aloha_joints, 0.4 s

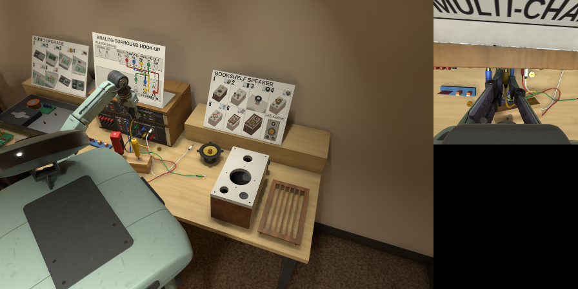R joints 10 99 68 69 -86 -101 -20, 682 -468 1007, 13 -22 -97, -86 -51 0, 11. Torso joints 607. Base. Camera -505 -9 1921, 56 -47 -68, -64 -76 1
[0.182, 1.732, 1.181, 1.202, -1.493, -1.754, -0.352, 0.09, 0.607, 0.000, 0.000, 0.000]

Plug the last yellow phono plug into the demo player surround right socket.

[0.174, 1.728, 1.177, 1.218, -1.486, -1.741, -0.359, 0.00, 0.607, 0.000, 0.000, 0.000]
